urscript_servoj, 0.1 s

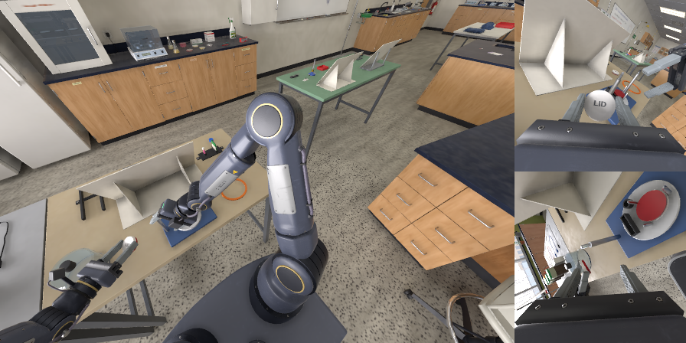R joints -13 35 11 121 138 5 93, 439 52 163, 38 61 -70, -40 -57 -71, 73. L joints 41 43 8 118 85 55 27, 472 192 121, 60 -77 -23, -70 -64 31, 55. Torso joints 591. Base. Head -37 49. Camera 35 -46 742, 52 -40 -75, -61 -80 0
servoj([-0.2291, 0.6053, 0.2003, 2.1199, 2.4085, 0.0945, 1.6297]) # right
rq_move(85) # right
servoj([0.7168, 0.7552, 0.1450, 2.0518, 1.4871, 0.9645, 0.4729]) # left
rq_move(127) # left
set_torso([0.591])
set_base([0.000, 0.000, 0.0000])
set_head([-0.6515, 0.8482])

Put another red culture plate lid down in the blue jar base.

servoj([-0.0644, 0.6821, 0.3021, 2.2029, 2.3635, 0.4291, 1.6102]) # right
rq_move(80) # right
servoj([0.7952, 0.8010, 0.1671, 2.0260, 1.3600, 1.1940, 0.5760]) # left
rq_move(150) # left
set_base([0.000, 0.000, -0.0002])
set_head([-0.6504, 0.8480])
